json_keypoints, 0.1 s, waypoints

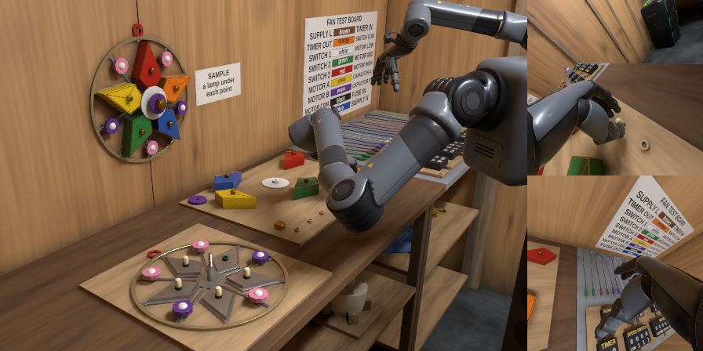R 604 53 283, 0 0 -100, 100 0 0, 96, tips 17 -13 122, 29 106 123, 6 107 125, -18 107 121. L 394 287 41, 2 -11 -99, -20 97 -11, 24, tips 16 -27 123, 25 -67 125, 6 -67 124, -13 -40 66. Base. Camera -774 894 586, 89 -28 -36, -30 -95 0
{"right": {"points": [604.5, 53.5, 403.2, 546.5, 53.4, 283.2, 662.5, 53.5, 283.1], "thumb": [16.8, -12.7, 121.9], "index": [29.1, 106.0, 123.5], "middle": [5.6, 107.0, 124.6], "ring": [-18.0, 106.8, 121.1]}, "left": {"points": [391.2, 300.7, 160.4, 389.7, 308.7, 38.6, 398.5, 265.8, 43.7], "thumb": [16.4, -26.6, 123.2], "index": [25.4, -67.3, 124.7], "middle": [5.6, -67.2, 124.2], "ring": [-13.1, -40.3, 66.4]}, "base": [0.0, 0.0, 0.000]}

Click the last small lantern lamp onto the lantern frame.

{"right": {"points": [603.7, 53.8, 403.2, 545.7, 53.8, 283.2, 661.7, 53.8, 283.2]}, "left": {"points": [391.6, 300.3, 153.9, 390.9, 304.1, 32.7, 397.8, 270.6, 36.5], "thumb": [16.4, -30.6, 123.2], "index": [24.2, -60.4, 124.8], "middle": [5.6, -62.1, 124.2], "ring": [-13.4, -40.5, 65.2]}, "base": [0.1, 0.1, 0.001]}
